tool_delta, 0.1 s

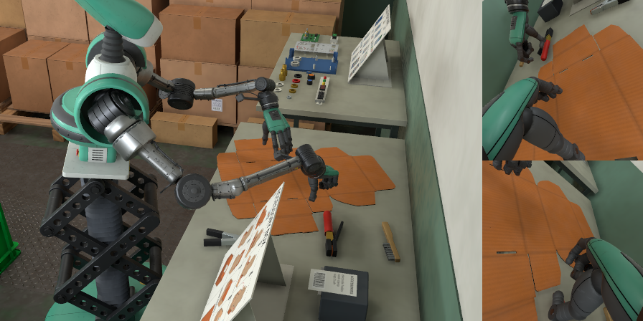R 254 931 1439, 9 99 5, 50 -9 86, 30, tips 16 16 107, 16 78 108, 6 44 74, -10 40 66, -21 39 60. L 119 906 1681, 0 100 -2, -38 2 92, 96, tips 15 12 123, 21 -106 124, 4 -106 125, -13 -107 122, -28 -104 102. Base. Camera 993, 1 49 87, 100 -2 0

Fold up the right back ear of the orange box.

R500500500500500500501t500500500i500500500m500500500r500500500l500500500 L491465513501499515500 B500500500
